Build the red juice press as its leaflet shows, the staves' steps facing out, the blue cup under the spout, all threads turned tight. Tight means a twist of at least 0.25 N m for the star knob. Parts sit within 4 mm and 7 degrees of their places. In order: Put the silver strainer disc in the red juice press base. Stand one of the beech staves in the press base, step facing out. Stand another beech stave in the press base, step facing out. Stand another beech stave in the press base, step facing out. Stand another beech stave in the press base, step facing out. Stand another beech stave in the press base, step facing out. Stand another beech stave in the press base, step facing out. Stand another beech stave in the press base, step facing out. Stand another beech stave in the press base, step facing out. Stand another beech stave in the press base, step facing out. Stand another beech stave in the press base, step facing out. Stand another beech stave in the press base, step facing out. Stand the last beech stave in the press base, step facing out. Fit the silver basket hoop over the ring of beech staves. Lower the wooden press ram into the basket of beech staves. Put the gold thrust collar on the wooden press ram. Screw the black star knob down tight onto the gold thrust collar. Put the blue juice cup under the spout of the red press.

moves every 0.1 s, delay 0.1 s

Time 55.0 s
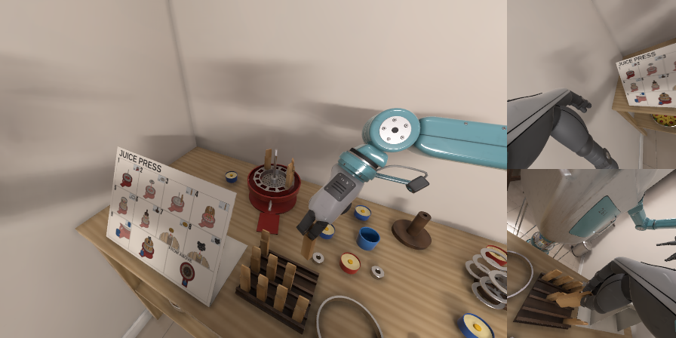C538 R532583315488598516420500441003t515538625i521556626m504555626e619536293 L379537282500600501534501406096t515512623i521394624m504394625e370541211 E480537

R482500564501527500500e480493522
R483500564501527501500e478493522
R483500564501527501500e475492523
R483500565501527500500
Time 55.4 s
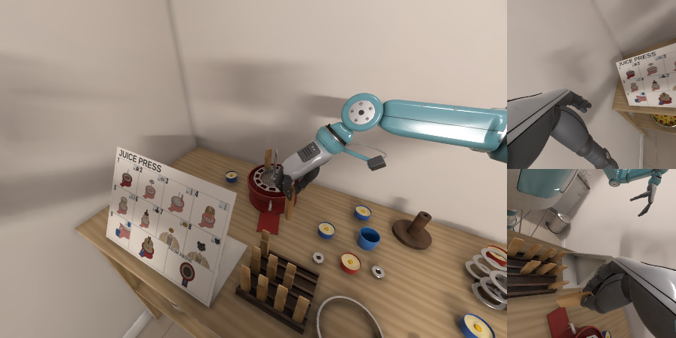C538 R525583342495598519403500476003t515538625i521556626m504555626e611533302 L379537282500600501534501406096t515512623i521394624m504394625e370541211 E480537

R482501565501527500500
R482501565501527500500
R483501565501527500500e460492522
R483500565501527500500e454492521
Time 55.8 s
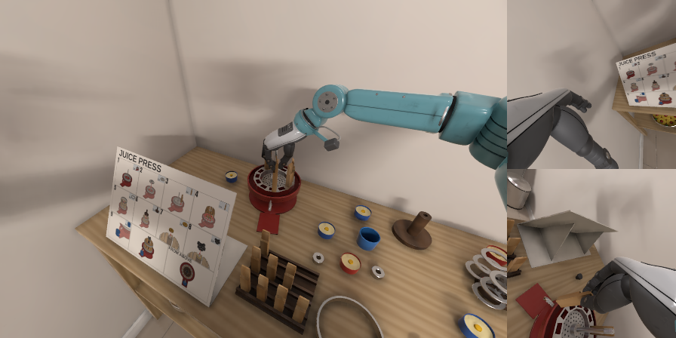C538 R518583369503598519401500515003t515538625i521556626m504555626e597530312 L379537282500600501534501406096t515512623i521394624m504394625e370541211 E480537

R483500564501527500500e448495520
R483501563501526499500
R485507554502524499500
R489518537502520500500
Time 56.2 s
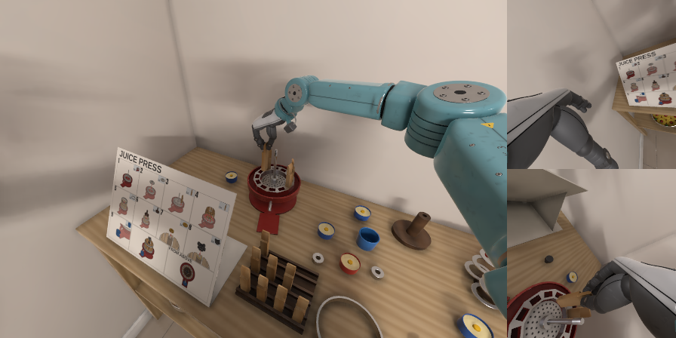C538 R512583393509598517412500547003t515538625i521556626m504555626e575529321 L379538282500600501534501406096t515512623i521394624m504394625e370541211 E480537

R494524521502514500500
R498521509
R500515502
R500508500
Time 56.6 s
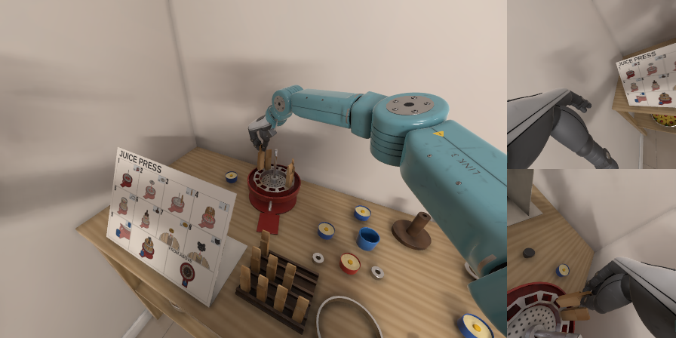C538 R509590403513598516424500565003t515538625i521556626m504555626e562534323 L379538282500600501534501406096t515512623i521394624m504394625e370541211 E480537

hold
R500501500
hold
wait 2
R500500500501498499500
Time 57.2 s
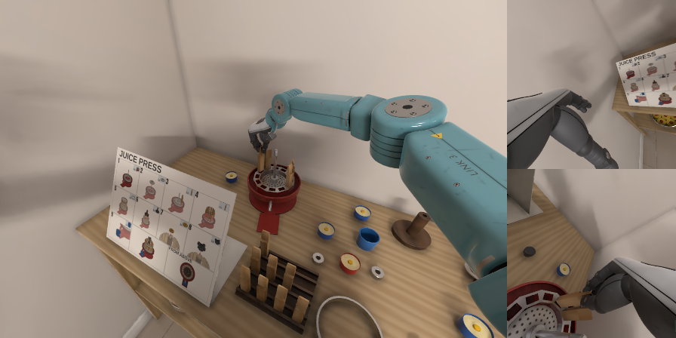C538 R509592403513598516423499564003t515538625i521556626m504555626e562535323 L379538282500600501534501406096t515512623i521394624m504394625e370541211 E480537

R499501500503495498500
R499503500
R500504500
R500505500
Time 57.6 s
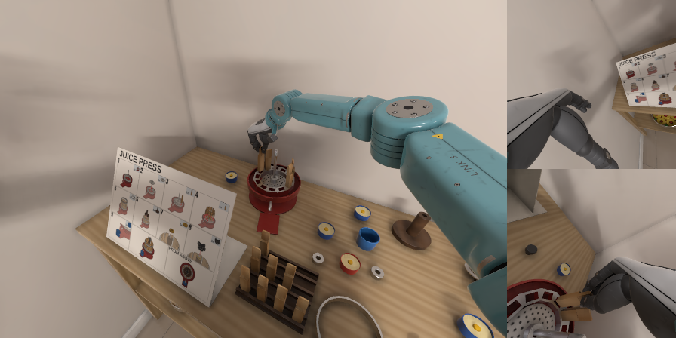C538 R509593403514597519421499561003t515538625i521556626m504555626e563535323 L379538282500600501534501406096t515512623i521394624m504394625e370541211 E480537

R500506500
R500506500
R500505500
R500505500
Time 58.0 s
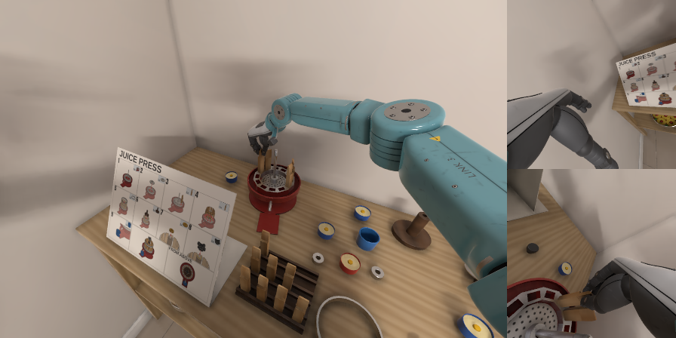C538 R509595403514597519421499561003t515538625i521556626m504555626e563537323 L379538282500600501534501406096t515512623i521394624m504394625e370541211 E480537

R500506500t501512496i499493497
R500506500t500505499i500497499m500497499
R500506500t500499500i500501500m500501500
R500504500
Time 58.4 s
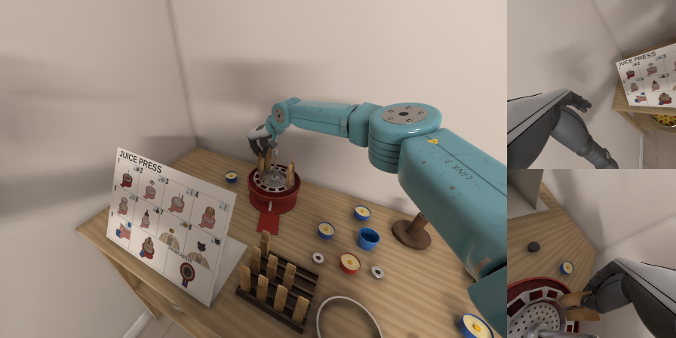C538 R509598403514597519421499561003t515537625i521556626m504556626e563538323 L379538282500600501534501406096t515512623i521394624m504394625e370541211 E480537

R500502500t500499500i500502500m500502500
Rt500498500i500502500m500502500
Rt500496500i500504500m500504500
Rt500493499i500506499m500507499
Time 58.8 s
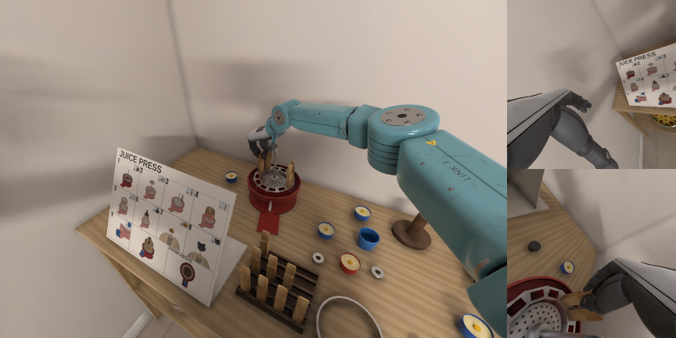C538 R509599403514597519421499561008t515535625i521559626m504558626e563539323 L379538282500600501534501406096t515512623i521394624m504394625e370541211 E480537

Rt500495499m500505499
Rt500498499i500502500
hold
R500499500
R500496500
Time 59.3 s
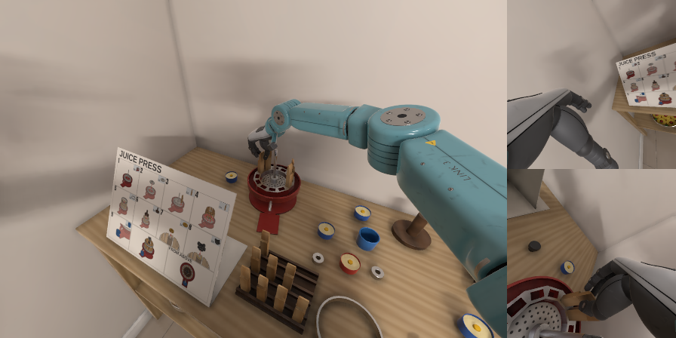C538 R509599403514597519421499561018t515530624i521564626m504564626e563539323 L379538282500600501534501406096t515512623i521394624m504394625e370541211 E480537

R500489500
R500481499500498500500e502488500
R500469495500489500500e507485499
R501462486499478500500
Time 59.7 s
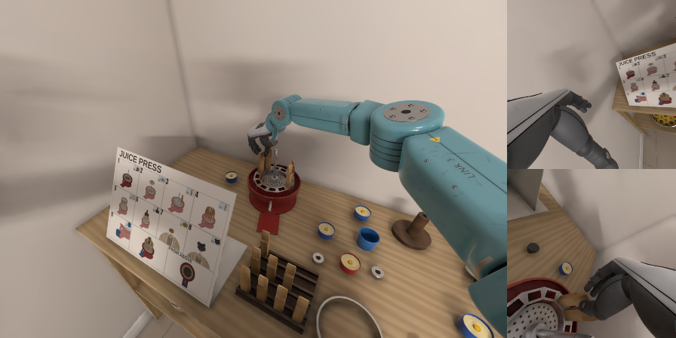C538 R509594403514597520420499560018t515530624i521563626m504564626e563536323 L379538282500600501534501406096t515512623i521394624m504394625e370541211 E480537

R502472466499470500500
R503490447499466500500
R504499438499464500500
R503501436499463500500e537504489
